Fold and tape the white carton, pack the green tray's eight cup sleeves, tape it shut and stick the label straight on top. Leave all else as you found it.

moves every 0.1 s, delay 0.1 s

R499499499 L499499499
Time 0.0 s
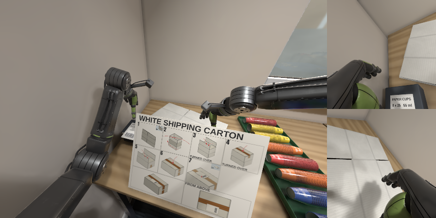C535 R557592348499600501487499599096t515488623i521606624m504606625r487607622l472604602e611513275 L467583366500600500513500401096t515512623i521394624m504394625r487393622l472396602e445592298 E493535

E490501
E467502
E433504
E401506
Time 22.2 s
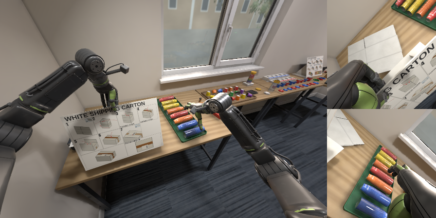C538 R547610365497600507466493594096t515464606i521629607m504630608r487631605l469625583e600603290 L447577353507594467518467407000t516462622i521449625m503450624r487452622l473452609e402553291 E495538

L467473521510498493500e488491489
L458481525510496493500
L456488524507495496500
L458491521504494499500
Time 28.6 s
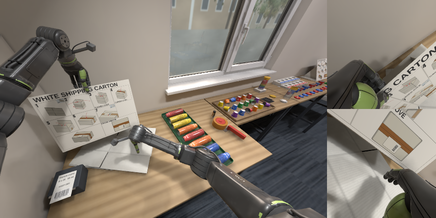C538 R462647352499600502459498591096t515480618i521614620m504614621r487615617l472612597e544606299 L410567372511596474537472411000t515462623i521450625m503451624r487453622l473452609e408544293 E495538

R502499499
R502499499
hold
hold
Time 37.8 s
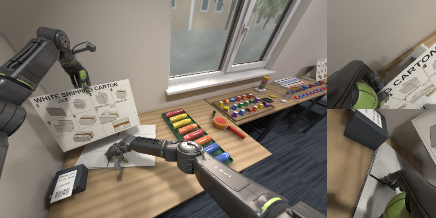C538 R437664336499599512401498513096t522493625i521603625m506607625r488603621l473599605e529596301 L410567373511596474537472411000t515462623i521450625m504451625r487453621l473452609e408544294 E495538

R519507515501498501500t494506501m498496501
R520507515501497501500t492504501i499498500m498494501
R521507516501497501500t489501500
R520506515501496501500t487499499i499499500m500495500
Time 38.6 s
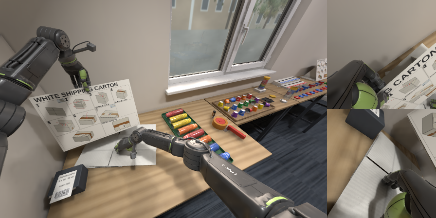C538 R449664346496599512400496502094t510495624i521604625m504605625r488603621l473599605e536597303 L410567372511596474537472411000t515462623i521450625m504451625r487453621l473452609e408544293 E495538

R518506505500495500500t499497499m500494501
R518506503500495499500t501498499i500498501
R517506502500495498500t503498499m500493501
R516507501499496498500t504497499
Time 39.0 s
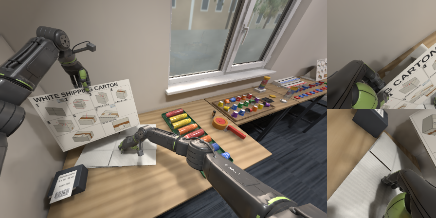C538 R454664348494599513400495494096t509493623i521603625m503604625r488603621l473599605e540598304 L410567372511596474537472411000t515462623i521450625m504451625r487453621l473452609e408544293 E495538

R514507500499497499500t505497499m501493501
Rt505497500
Rt506499500m501495501
Rt506503501
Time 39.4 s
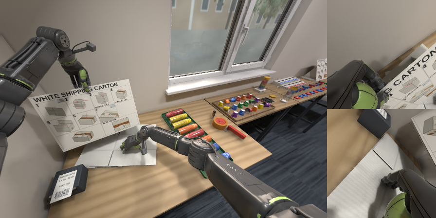C538 R456664349494599512400495491096t512491623i521603625m504602625r488603621l473600605e541598304 L410567372511596474537472411000t515462623i521450625m504451625r487453621l473452609e408544293 E495538

Rt506504501
Rt507504502i500498501 L501496498
R506503498t507503501 L501489495
R506497498t508503501e503495504 L502481492
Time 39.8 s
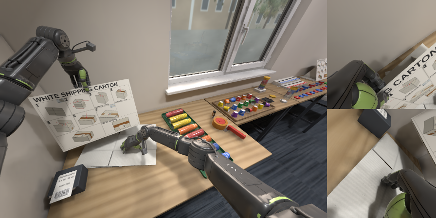C538 R456664349494599512401495491095t513493624i521602625m504603625r488603621l473600605e541598304 L410566372511596474537472411000t515462623i521450625m504451625r487453621l473452609e408544293 E495538

R505490498m500495501e505490507 L503477490
R504481498500502500500t503497499i500504499m500502501r500504500l499505498e509488509 L503476490
R508471493500508501500t500495499i500506498m500507500e525487511 L502478490
R513464488500516503500t496494499m500508499e538489511 L502479490
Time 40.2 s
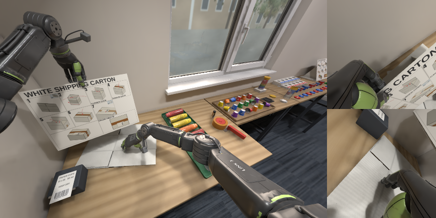C538 R459657347495599512400496497094t520493624i521602625m504601626r487606621l472603603e549593308 L410557368511596474537472411000t515462623i521450625m504451625r487453622l473452609e408539291 E495538

R514466486499521504500t495495500e537490508 L503480490
R511473485499523505500e529496503 L503481491
R507479485500525506500 L502481491
R504487484500528506500 L501479491
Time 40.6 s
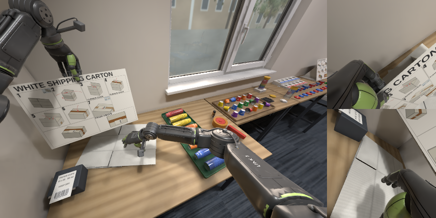C538 R463645342493599514404489525096t516487623i521603625m504606625r487607621l472604602e561590310 L410549365511596474537472411000t515462623i521450625m504451625r487453621l473452609e408535290 E495538

R501494484501530507500 L501478490
R498502485502531507500 L502477490
R496509486502530507500 L503477490t503468483i498525485m500505497r502504498
R494514488502529507500 L503477490
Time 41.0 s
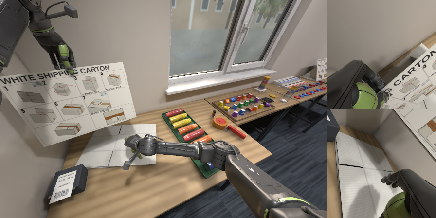C538 R462645335489597520430478568096t515488623i521604625m504606625r487607621l472604602e561606302 L410539361511596474537472411000t515462623i521450625m504451625r487453621l473452609e411529289 E495538

R492517491503527507500 L503480491
R491518493503525506500 L502488494r500503499
R493520495502521504500e474516480
R497523499501511502500
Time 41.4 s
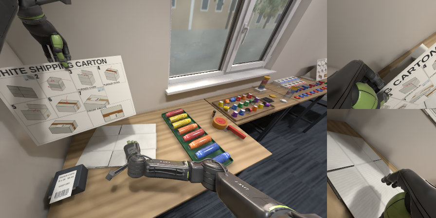C538 R459654333490596527461471587096t515488623i521604625m504606625r487607621l472604602e550617291 L411534359511596474537472411000t515462623i520450625m504451624r487452622l473452609e412526289 E495538

R500524502 Lr501504498
R501521505
R501515506
R501508507e497496504
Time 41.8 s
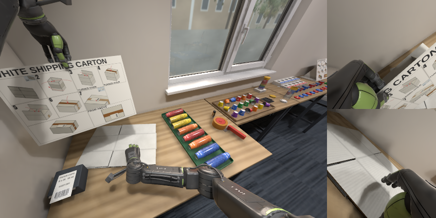C538 R458663335490595528463470588096t515488623i521604625m504606625r488607621l472604602e549619288 L411535359511596474537472411000t515462623i520450625m504451624r488452622l473452609e412526289 E495538

R501502507e498493508
R501501505e498495505
Re499499501
R502500500t499503501
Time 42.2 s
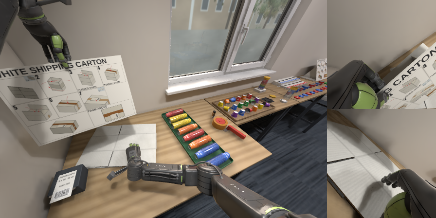C538 R458664337490596527463471588096t516485622i521604625m504606625r488607621l472604602e548617291 L411535359511596474537472411000t515462623i520450625m504451624r488452622l473452609e412526289 E495538

Rt499504501
Rt499505501
Rt501504501
Rt500504501 L503498498
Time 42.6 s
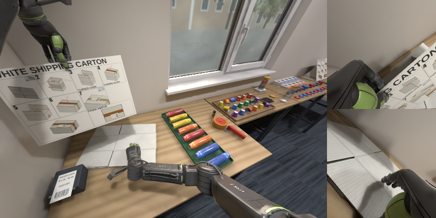C538 R458664337490596527463471588096t515487622i521604625m504606625r488607621l472604602e548617291 L411534359511596474537472411000t515462623i520450625m504451624r488452622l473452609e413526289 E495538

hold
Rt500503501 L503498498
Rt501503501
Rt500501500
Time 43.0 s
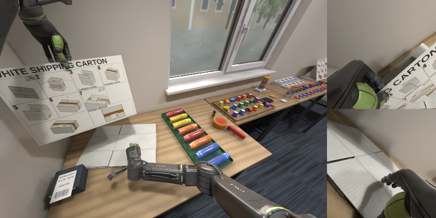C538 R458664337490596528463471588096t516488622i521604625m504606625r488607621l472604602e548617291 L411534359511596474537472411000t515462623i520450625m504451624r488452622l473452609e413526289 E495538

Rt500499499
R501499502t499497498
R502499506t499496498
R503499511501499500500t499497499
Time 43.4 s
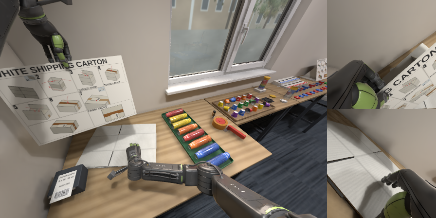C538 R459664339490596528463471588096t515485620i521604625m504606625r488607621l472604602e548617291 L411534359511596474537472411000t515462623i520450625m504451624r488452622l473452609e413526289 E495538

R504500515501497500500
R505500518500497501500
R506499520500497501500
R506499522501496500500
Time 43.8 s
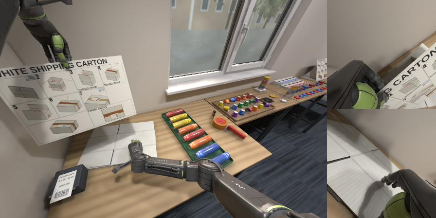C538 R460664345489596527460471587096t515482619i521604625m504606625r488607621l472604602e549615293 L411534359511596474537472411000t515462623i520450625m504451624r488452622l473452609e413526289 E495538

R506500523501496500500t499502501e502489511
R506499525500496500500
R507500525500496501500
R506500525501496501500
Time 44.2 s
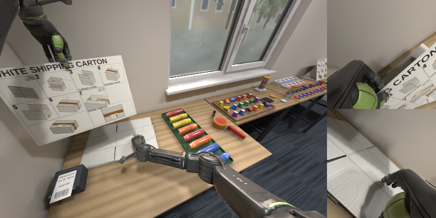C538 R462664356488596526455471584096t515482619i521604625m504606625r488607621l472604602e551611297 L411534359511596474537472411000t515462623i520450625m504451624r488452622l473452609e413526289 E495538

R506500525501496500500
R506500523501496500500t499502501
R506500522501497501500
R505500519501497501500
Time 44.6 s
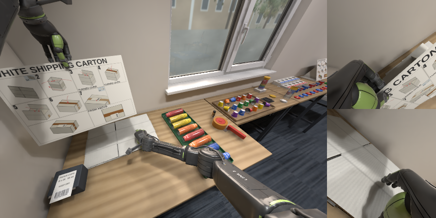C538 R464664367486596526450471582096t515481619i521604625m504606625r488607621l472604602e550607300 L411534359511596474537472411000t515462623i520450625m504451624r488452622l473452609e413526289 E495538

R505500517501497500500
R504500513
R504500510501498500500
R502501505
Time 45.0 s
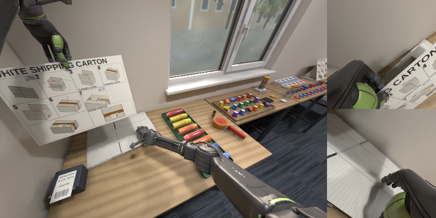C538 R466664374485596525448471580096t515481619i521604625m504606625r488607621l472604602e548603302 L411534359511596474537472411000t515462623i520450625m504451624r488452622l473452609e413526289 E495538

hold
R501500498
Rt499503501
hold
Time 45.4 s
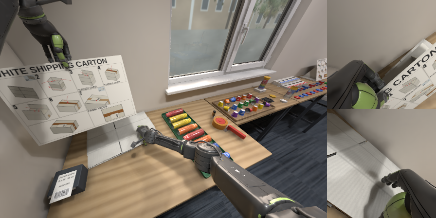C538 R466664376485596525447471579096t514481619i521604625m504606625r488607621l472604602e547602303 L411534359511596474537472411000t515462623i520450625m504451624r488452622l473452609e412526289 E495538

L502500499
R501499498e501501503 L502504498e502503500
R501499498500500501500e503504505 L501508498e502508500
Re504509504 L501512498e503513501
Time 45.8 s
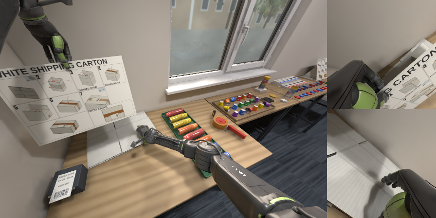C538 R466661376485596525447471580096t514482619i521604625m504606625r488607621l472604602e548601304 L411535359511596474537472411000t515462623i520450625m504451624r488452622l473452609e412526289 E495538

Re505511504 L502514498e504515502
R501500499e505511505 L502515498e504517502
Re504510504 L502514498e504515501
Re503509503 L502512498e503512501
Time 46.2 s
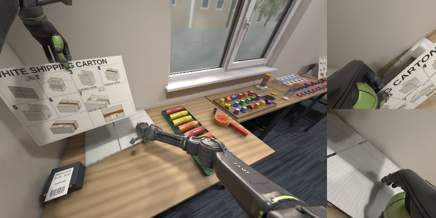C538 R466654376484596525447471580096t514482619i521604625m504606625r488607621l472604602e551598306 L411535359511596474537472411000t515462623i520450625m504451624r488452622l473452609e412526289 E495538

Re501507502 L501508499e503509501
L501503499e503505501
hold
hold
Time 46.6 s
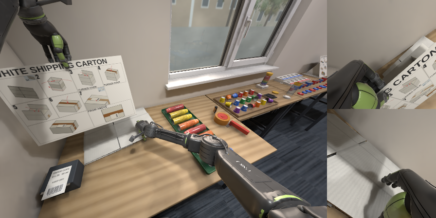C538 R466651376485596525447471580096t514482619i521604625m504606625r488607621l472604602e552596307 L411534359511596474537472411000t515462623i520450625m504451624r488452622l473452609e412526289 E495538

R501501498 L502498498
R500500499
R498500501501501500500
R497500502t500502501
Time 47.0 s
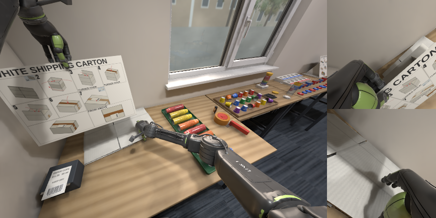C538 R466651376485596525447471580096t514481619i521604625m504606625r488607621l472604602e552597307 L411534359511596474537472411000t515462623i520450625m504451624r488452622l473452609e412526289 E495538

R496499503500501500500
R496498503500502501500
R496498504501502501500
R496498504
